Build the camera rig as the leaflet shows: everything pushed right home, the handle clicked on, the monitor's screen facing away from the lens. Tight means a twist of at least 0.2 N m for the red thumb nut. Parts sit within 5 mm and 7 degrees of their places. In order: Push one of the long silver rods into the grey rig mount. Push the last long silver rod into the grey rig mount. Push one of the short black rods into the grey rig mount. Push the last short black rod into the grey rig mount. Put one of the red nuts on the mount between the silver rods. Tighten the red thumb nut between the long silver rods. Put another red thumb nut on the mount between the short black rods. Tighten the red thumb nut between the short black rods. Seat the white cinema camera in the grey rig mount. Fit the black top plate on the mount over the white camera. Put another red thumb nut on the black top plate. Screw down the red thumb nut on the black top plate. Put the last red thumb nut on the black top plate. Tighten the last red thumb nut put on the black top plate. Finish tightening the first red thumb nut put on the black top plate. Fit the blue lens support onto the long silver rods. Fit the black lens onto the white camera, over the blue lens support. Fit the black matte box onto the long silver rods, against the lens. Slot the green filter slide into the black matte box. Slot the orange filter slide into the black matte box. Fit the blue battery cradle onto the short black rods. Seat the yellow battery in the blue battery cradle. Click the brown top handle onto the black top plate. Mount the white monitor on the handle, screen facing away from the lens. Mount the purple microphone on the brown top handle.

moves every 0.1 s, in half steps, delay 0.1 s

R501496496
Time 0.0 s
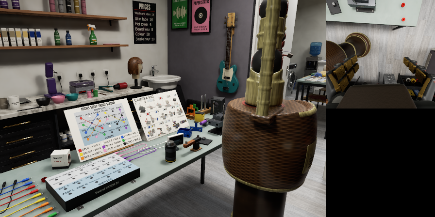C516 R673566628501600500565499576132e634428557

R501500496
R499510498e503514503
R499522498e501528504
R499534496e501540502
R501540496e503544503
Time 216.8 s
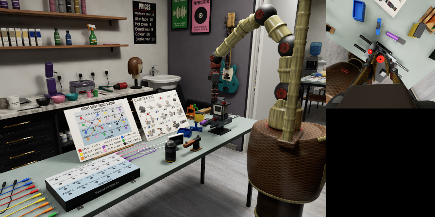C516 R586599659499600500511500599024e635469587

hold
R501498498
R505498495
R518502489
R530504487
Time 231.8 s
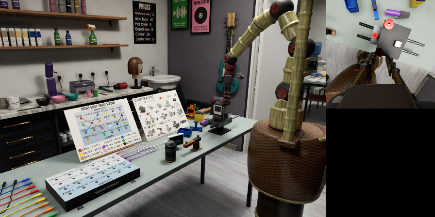C516 R604600643499600501544500590030e646464573

R487498491
R532498466
R553494466
R554494478
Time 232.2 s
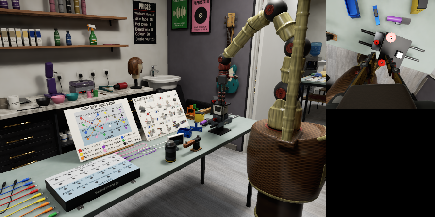C516 R598600644499600501544499590031e644464573

R532496501
R475498530
R430500541
R442500523
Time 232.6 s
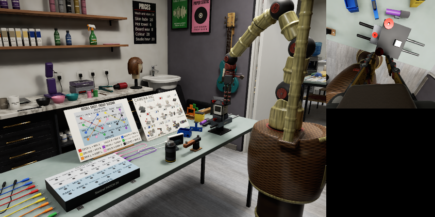C516 R604600643499600501544500590031e646464573

R488498489502502499500
R534494465
R551492467
R533500484
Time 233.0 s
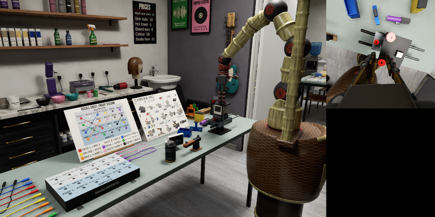C516 R599600644500600502544499590030e645464573

R504504505
R491504511
hold
R502496499
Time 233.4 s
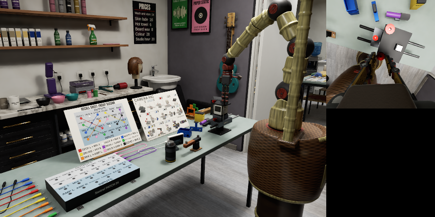C516 R602601643500600501545499590030e645464573

hold
hold
hold
R500498500500500500486
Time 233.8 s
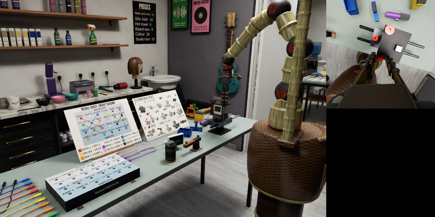C516 R602600643500600501545499590030e645464573

hold
hold
hold
hold
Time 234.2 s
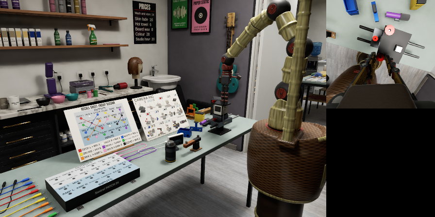C516 R602601643500600501545499590030e645464573

hold
hold
hold
hold
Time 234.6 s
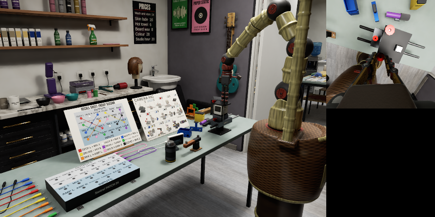C516 R602601643500600501545499590023e645464573

R502498499500500500490
R502498499500506500500
R502496499500518500500
R501496498500528500500
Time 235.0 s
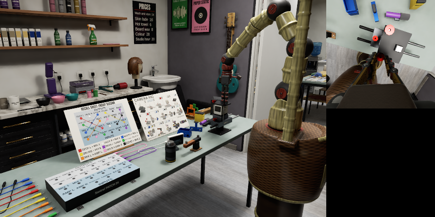C516 R602601643500600501547499588023e645464573

R501496498500532500500
R501496498500532500500
R501496498501532502500
R502496499501526502500
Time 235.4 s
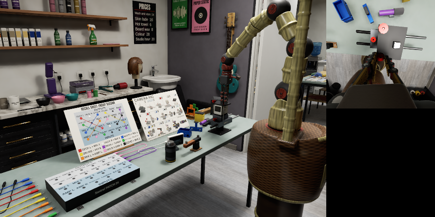C516 R602601643500600501565499576023e645464573

R502498499500514500500
hold
hold
R502496499500504500514
hold
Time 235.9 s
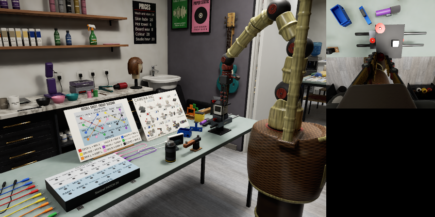C516 R602601643500600501570500571024e645464573

hold
hold
hold
hold
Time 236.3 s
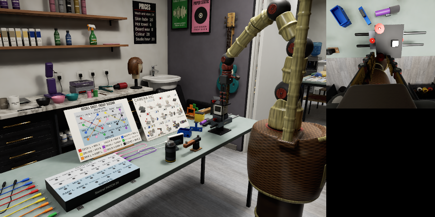C516 R602600643500600501571500570038e645464573

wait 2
R502490499
R502480499
R496468501
R487458504500504500540
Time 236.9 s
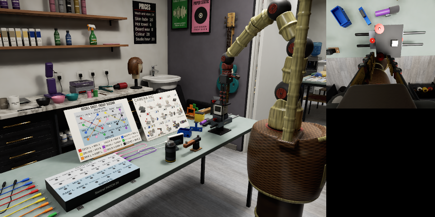C516 R602599643500600501571500570038e646464572

R470456513500514500540
R453460524500524500540
R432472532500534500540
R417484538500540500540
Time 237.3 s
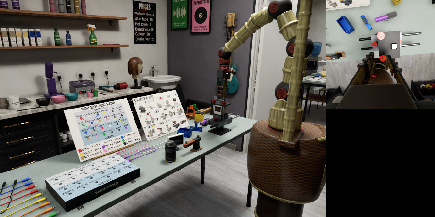C516 R595590646500600501578499562042e645463572

R410492542500544500540
R411498544501546502540
R416508541501546502540
R423520537502546501535
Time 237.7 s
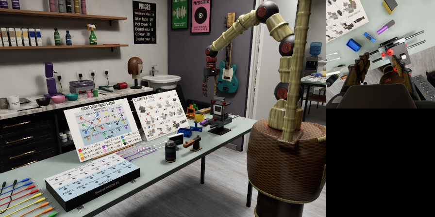C516 R576589655501600501594499534076e633467583

R435542529502544501500
R450560523501544504500
R469580515501544504500
R484592511502542501500
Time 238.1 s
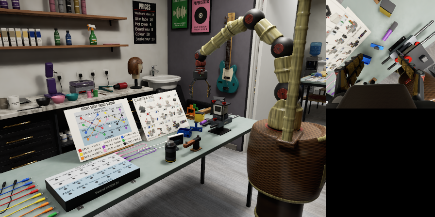C516 R561598662501600501600499500110e621475593

R495598504502534501500
R500598500501524502500
R506592498501516502500
R506580500
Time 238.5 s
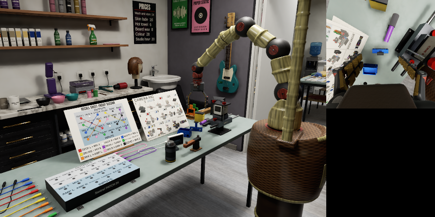C516 R558619663501600500597499474111e614484601

R504562499502502501500
R502544499
R504528499
R504516499
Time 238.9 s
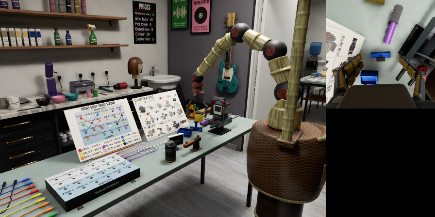C516 R558634663501600501596500470111e609491606

hold
hold
hold
hold
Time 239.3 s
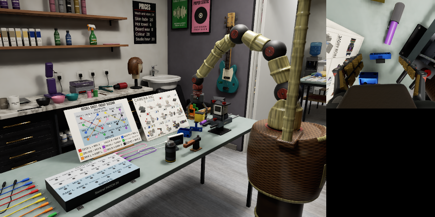C516 R558636663500600501596500471111e609492606

R502504499
R500514500498500501500
R499528498
R499542498
R501552498501500502500
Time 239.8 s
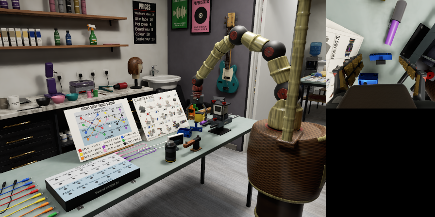C516 R558640663500600500596500471111e608495608

R502552499
R502542499
R502532499
R502518499
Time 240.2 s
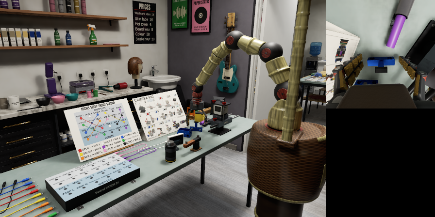C516 R558651663500600500596500471111e604501612

R503508497
R503502497
hold
hold
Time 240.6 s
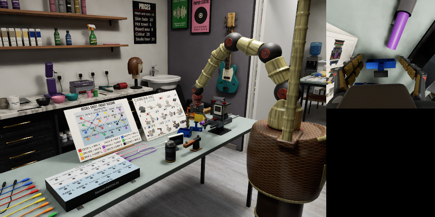C516 R558654663500600501596500471111e604503613

R502496499500500500468
hold
hold
hold
hold
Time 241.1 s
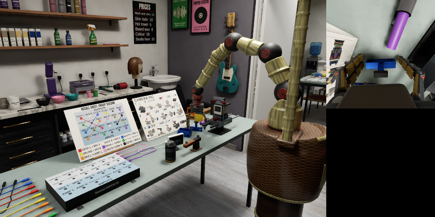C516 R558654663500600501596500471103e604503613

hold
hold
hold
hold
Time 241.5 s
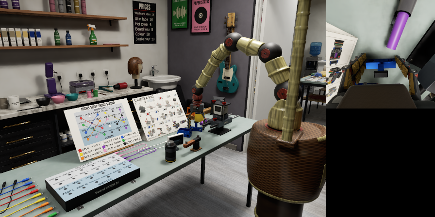C516 R558654663500600501596500471089e604503613

hold
hold
hold
R502492499
R502482499
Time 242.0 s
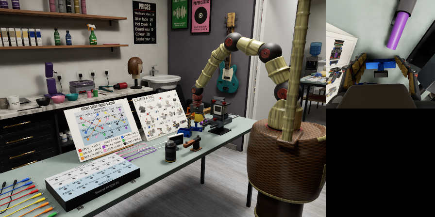C516 R558654663500600501596500471089e604503613

R502464499500502500500
R501448498
R500428500500504500500
R500412500500504500500
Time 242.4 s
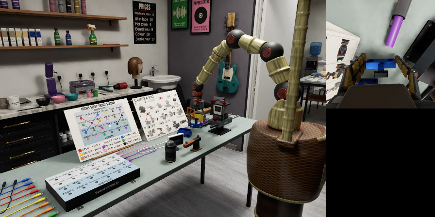C516 R558646663500600501595501470089e606499610

R502398499500506500500
R503392497498508501500
R502388499498508501500
R502390499499508498500
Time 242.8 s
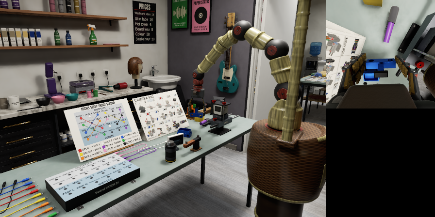C516 R558625663499600501594501465089e612488603

R500390500499508498500
R502390499498508499500
R507394502498508501500
R516402506500508500500
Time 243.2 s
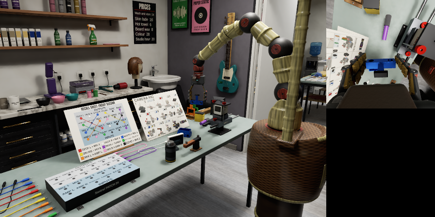C516 R558601663500600501591501459089e619478596

R532422512500508500500
R550442521499508498500
R571468530499508498500
R586484538500508500500
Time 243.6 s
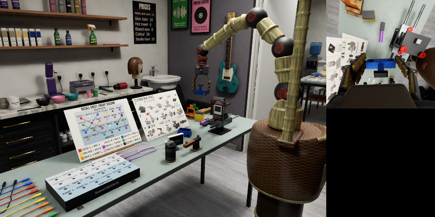C516 R566586667500600501589501454089e626472592

R597494541500508500500
R599494542500508500500
R601498542499508498500
R599498542501508498500
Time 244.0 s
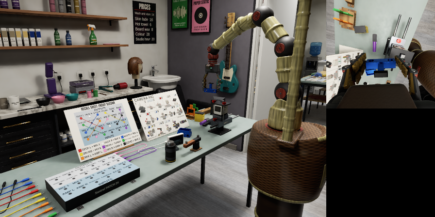C516 R587586676499600500586501448089e634470593

R597496541501508498500
R597496541501506498500
R597498541502506499500
R594502540502508499500
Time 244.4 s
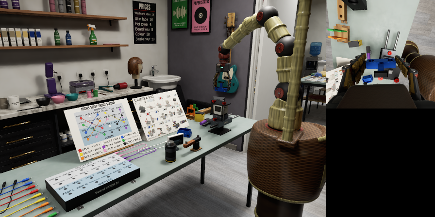C516 R608586686499600500583501444089e641470596

R587514535501508498500
R578532532499508498500
R564554528499508498500
R552572523502508499500
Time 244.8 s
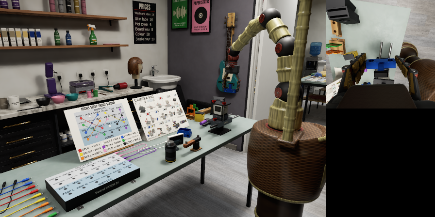C516 R627591694499600500579501439089e647472601

R545584518502508499500
R544590515502508499500
R542592515501508498500
R539594514502508499500
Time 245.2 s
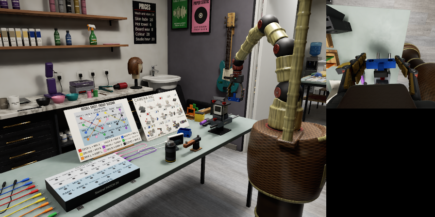C516 R637611699499600500575500434089e650479612

R538590516502506499500
R535584513502506499500
R525572507504506499500
R514556498504506499500
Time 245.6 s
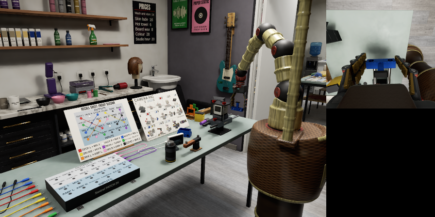C516 R646630702500600500571500430089e653489623

R501538489502506499500
R492520486
R489508484500502500500
R490500486
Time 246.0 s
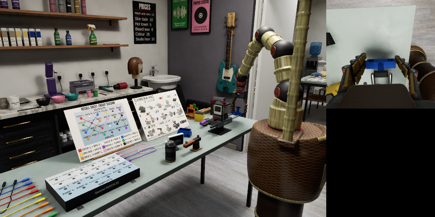C516 R646638701500600501569501428089e653493626

R493496491
hold
hold
hold
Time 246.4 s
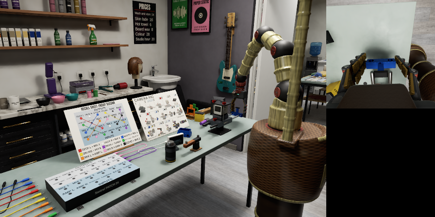C516 R645638699500600500569500427089e652493625

R497496497
R494494493
R493494490
R492494488
R493496490
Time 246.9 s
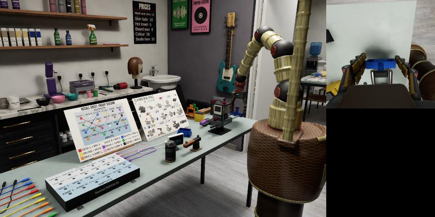C516 R644638699500600500569500427089e652493625

R493496490
R493496490
R491494490
R491494490
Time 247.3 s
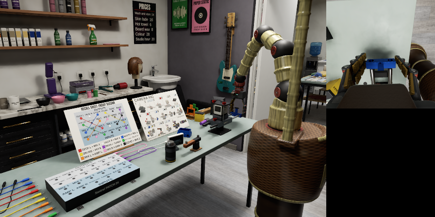C516 R642638697500600501569500427089e651492624

R491496490
R493498490
R492496488
R493496490
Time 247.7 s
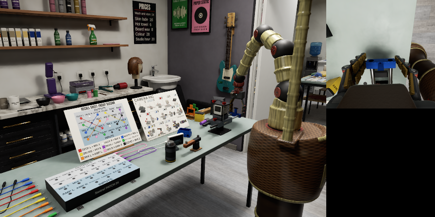C516 R640638695500600501569500428089e650492623

hold
R498496494498500501500
hold
hold
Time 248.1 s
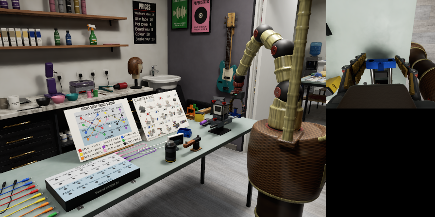C516 R639638695500600500569500428089e649491623

R496496493
R490496488
R484496480
R476496474
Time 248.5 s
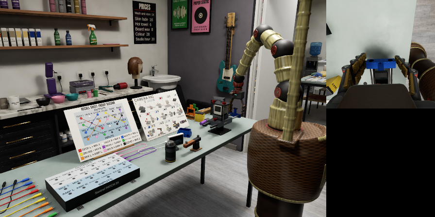C516 R639638694500600500569500428089e649491622

R473496470
R470496469
R470496469
R470496469
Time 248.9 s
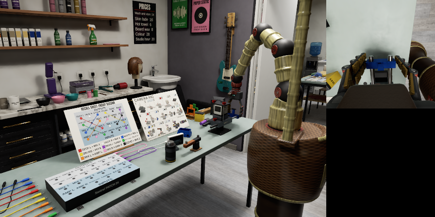C516 R633638689500600500569500428089e646489620

R470496469
R470496469
R470496469
R470496469
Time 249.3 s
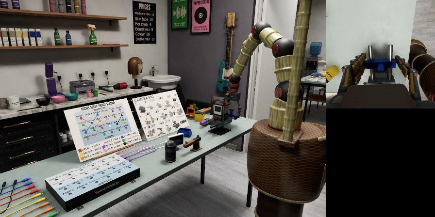C516 R628638683500600500569500428089e643488616

R471496471
R475496472
R479496477
R485496484
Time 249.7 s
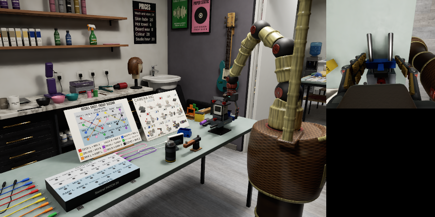C516 R622638678500600500570500428089e641486614

R490496486
R490496488
R493496490
R493496491
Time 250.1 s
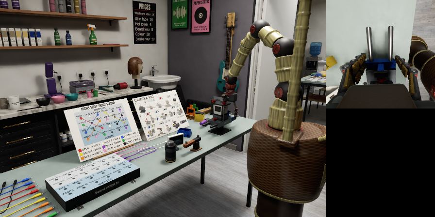C516 R619638675500600500569500428089e640486612

hold
hold
R496496495498500501517
R499496498
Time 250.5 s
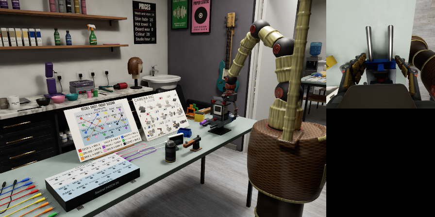C516 R619638675500600500569500428089e639486612

hold
R499496498501500502500
hold
hold
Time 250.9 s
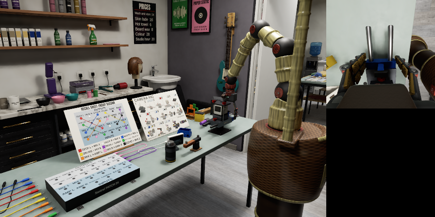C516 R619638675500600500569500428092e639486613

hold
hold
hold
hold
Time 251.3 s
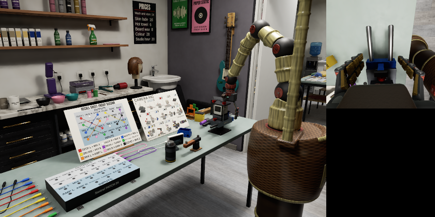C516 R619638675500600500569500428106e640486613

hold
hold
hold
R499498496
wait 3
R501486498
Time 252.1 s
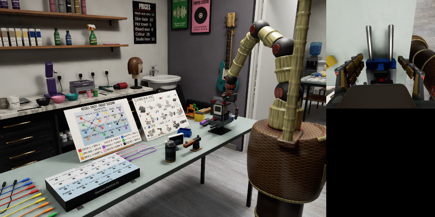C516 R619638675500600500569500428106e640486613

R501476498
R501462498
R501450496
R501434498501498498500
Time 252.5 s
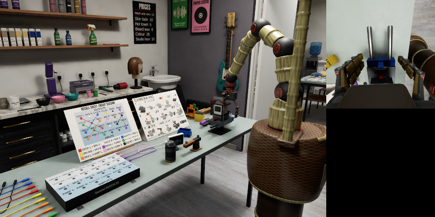C516 R619634675499600500569500428106e640484610

R501422498501494498478
R499412498504488499500
R499406498508478498500
R501398498511468495500
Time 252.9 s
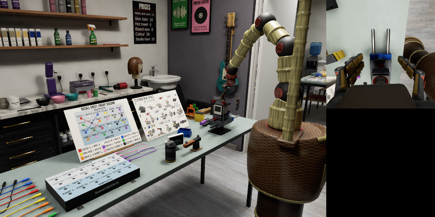C516 R619616675500600503574502433106e644473597

R501394496511462495500
R495400491513460494500
R488414480512458492500
R475434463512458490500
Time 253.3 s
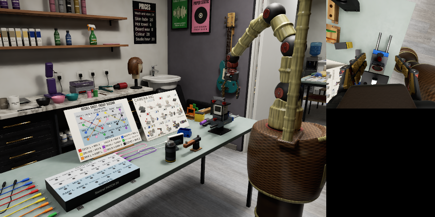C516 R619596675502599512588504454087e647467585

R462454446511458488500
R449476429513458488500
R442490419513460488500
R438496414511460487500
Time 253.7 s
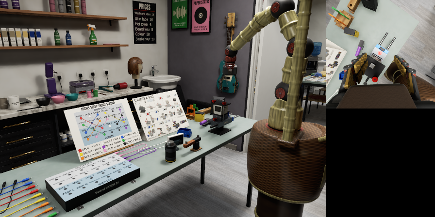C516 R611586664505597523599499485084e649462569

R438498414510458485500
R438500414510460485500
R438500414510460485500
R438498414510460483500
